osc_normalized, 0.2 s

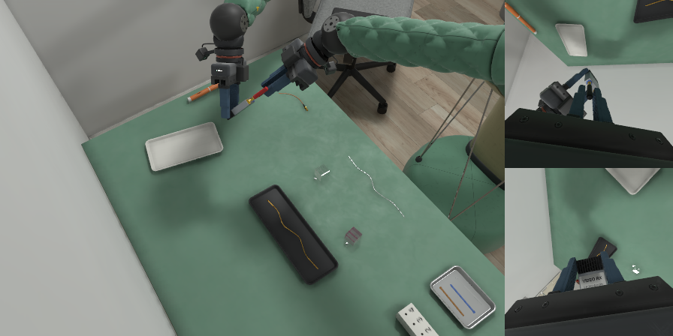R 955 -245 239, 32 50 -80, -65 -50 -57, 43. L 862 -217 297, 74 -24 -63, 36 93 7, 15. Camera 1210 408 1070, -23 -49 -84, -88 48 -4

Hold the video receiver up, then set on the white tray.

[0.001, 0.002, 0.000, 0.000, 0.000, 0.000, 0.40, 0.002, 0.000, -0.005, -0.495, 0.169, 0.415, 0.73]
